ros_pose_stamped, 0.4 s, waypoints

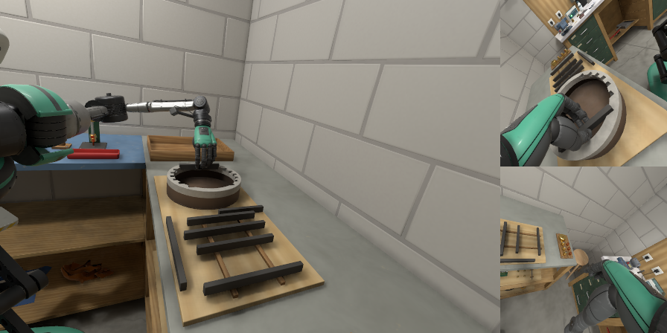R 422 -86 1193, 0 0 -100, 100 0 0, 96, tips 15 -12 123, 21 106 124, 4 106 125, -13 107 122, -28 104 102. L 367 531 933, 1 0 -100, -59 80 -1, 8, tips 15 -35 124, 21 -58 126, 4 -58 125, -12 -56 121, -28 -56 109. Camera 749 -211 1239, -23 91 -33, 94 30 15
right_pose: {position: {x: 0.4219, y: -0.0865, z: 1.1930}, orientation: {x: -0.708, y: -0.707, z: 0.000, w: 0.001}}
right_gripper: {position: 0.0960}
right_thumb: {thumb_x: 0.0149, thumb_y: -0.0120, thumb_z: 0.1231}
right_index: {index_x: 0.0211, index_y: 0.1056, index_z: 0.1242}
right_middle: {middle_x: 0.0039, middle_y: 0.1063, middle_z: 0.1253}
right_ring: {ring_x: -0.0125, ring_y: 0.1067, ring_z: 0.1216}
right_little: {little_x: -0.0281, little_y: 0.1043, little_z: 0.1022}
left_pose: {position: {x: 0.3672, y: 0.5308, z: 0.9333}, orientation: {x: -0.313, y: 0.950, z: -0.001, w: 0.007}}
left_gripper: {position: 0.0076}
left_thumb: {thumb_x: 0.0147, thumb_y: -0.0353, thumb_z: 0.1241}
left_index: {index_x: 0.0209, index_y: -0.0582, index_z: 0.1256}
left_middle: {middle_x: 0.0038, middle_y: -0.0575, middle_z: 0.1246}
left_ring: {ring_x: -0.0125, ring_y: -0.0557, ring_z: 0.1213}
left_little: {little_x: -0.0277, little_y: -0.0560, little_z: 0.1092}

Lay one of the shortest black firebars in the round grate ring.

right_pose: {position: {x: 0.4219, y: -0.0865, z: 1.1930}, orientation: {x: -0.708, y: -0.706, z: 0.000, w: 0.001}}
left_pose: {position: {x: 0.3680, y: 0.5294, z: 0.9328}, orientation: {x: -0.313, y: 0.950, z: -0.002, w: 0.007}}
left_gripper: {position: 0.0000}
left_thumb: {thumb_x: 0.0147, thumb_y: -0.0363, thumb_z: 0.1241}
left_index: {index_x: 0.0209, index_y: -0.0572, index_z: 0.1256}
left_middle: {middle_x: 0.0038, middle_y: -0.0565, middle_z: 0.1246}
left_ring: {ring_x: -0.0125, ring_y: -0.0547, ring_z: 0.1213}
left_little: {little_x: -0.0277, little_y: -0.0566, little_z: 0.1092}
